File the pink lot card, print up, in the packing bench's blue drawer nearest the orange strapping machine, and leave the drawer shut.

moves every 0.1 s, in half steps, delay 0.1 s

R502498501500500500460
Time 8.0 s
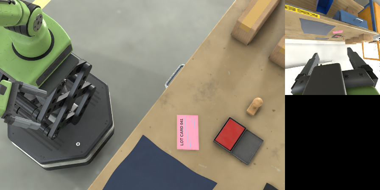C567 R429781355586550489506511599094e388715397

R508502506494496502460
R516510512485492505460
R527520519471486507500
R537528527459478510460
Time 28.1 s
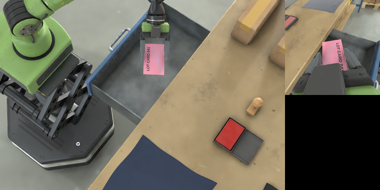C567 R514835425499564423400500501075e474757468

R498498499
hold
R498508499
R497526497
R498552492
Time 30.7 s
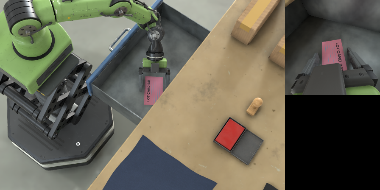C567 R516884415499564423400500501094e479800463

R498498499
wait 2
R497476503
R493448506500498500500
R491418511
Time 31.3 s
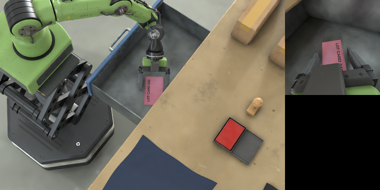C567 R516879415500564423400500501094e480794464

R488398514500498500500
R487388519500496500500
R483388522500494500500
R475400535500488500500
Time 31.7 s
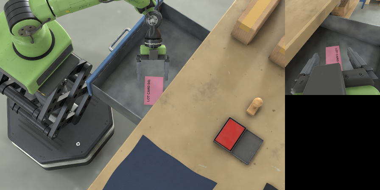C567 R513858419503564424400500497094e479771465

R463416551500480500500
R451444567498472501500
R446470577498466501500
R444490579499462502500
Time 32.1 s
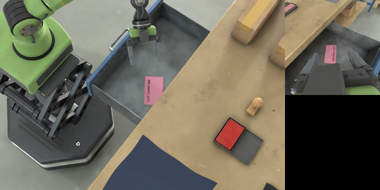C567 R504846432518564425403501477094e471754472

R444498579501462502500
R444502579500462500500
R444502579500462500500
R444502579500462500500
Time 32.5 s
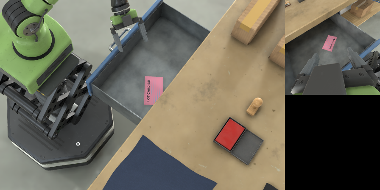C567 R492846449538564433413500451094e461751484

R446504579500462500500
R447512576500462500500
R455526566498464501500e458532554
R475556543500468500500
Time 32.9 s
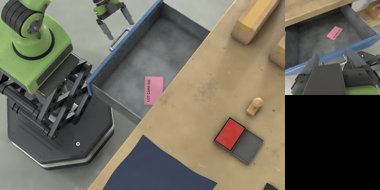C567 R481849465555564446430500429094e450754496

R495578518500476500500
R504570501500484500500
R507546496501490502500
R503522495
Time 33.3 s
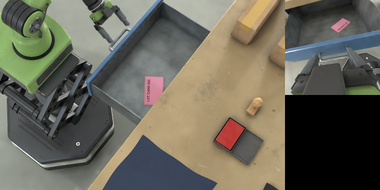C567 R481863468561564453440499420094e450769502

hold
hold
R502498499
hold
hold
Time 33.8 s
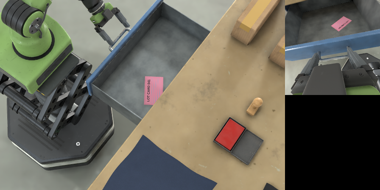C567 R482864468561564454440500420094e450770502

hold
hold
R499498496
R501498496
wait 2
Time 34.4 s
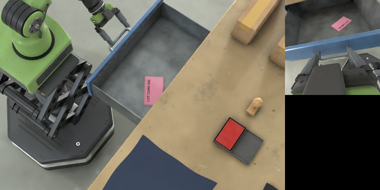C567 R482864467561564454440499420094e450770502

hold
R513500488
R531500476
R544498464
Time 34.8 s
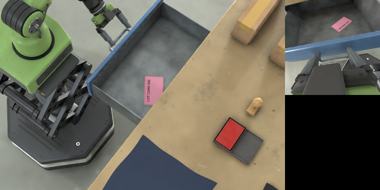C567 R485864465561564454440499420094e453770500

R552498457
R571496443
R586496431e566496433
R593496427e568496421
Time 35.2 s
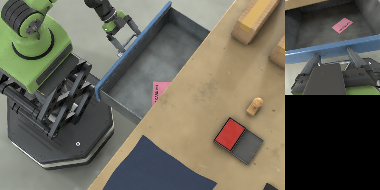C567 R498864455561565454441499420094e463769490

R594496424
R594498424
R594496424
R593496427
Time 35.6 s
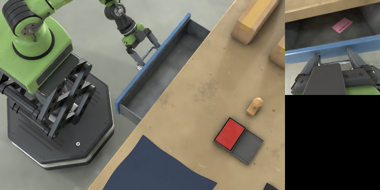C567 R518864441561565454441499419094e475767473

R591496427
R584496433
R572496441
R554496457
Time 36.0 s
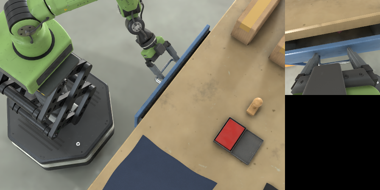C567 R535864428561565454440499420094e481768460

R536496468
R525496478
R518496484
R511496488
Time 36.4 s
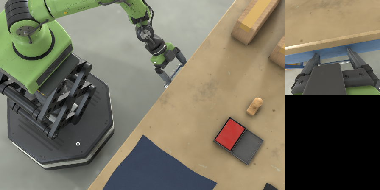C567 R541864423561565454441499420094e482769456

hold
hold
R491488505
R472478519
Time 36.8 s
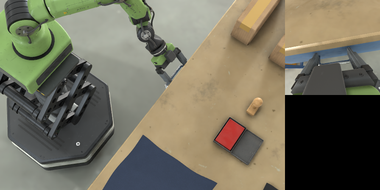C567 R541863423561564454440499420094e482768456

R445468541
R430458552
R425456556e471456544
R432460552
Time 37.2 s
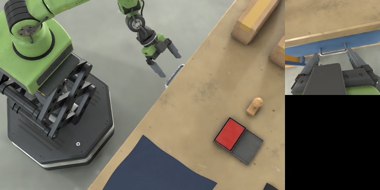C567 R528856432561565454440500420094e477759464

R451470538
R468482524
R481490512
R491494505
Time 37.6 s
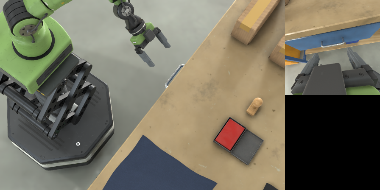C567 R521852438561564454440500420094e473755469

hold
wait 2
R498498501
hold
hold
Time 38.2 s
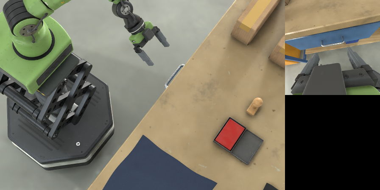C567 R520851439561564454440499420094e473755469

hold
hold
hold
hold
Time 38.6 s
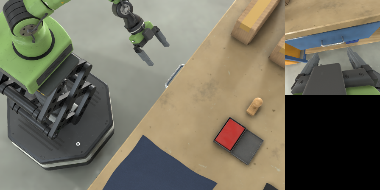C567 R520851439561564454440499420094e473755470

hold
hold
hold
hold
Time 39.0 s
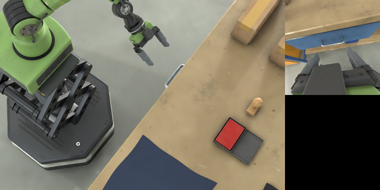C567 R520851439561564454440499420094e473755469

done
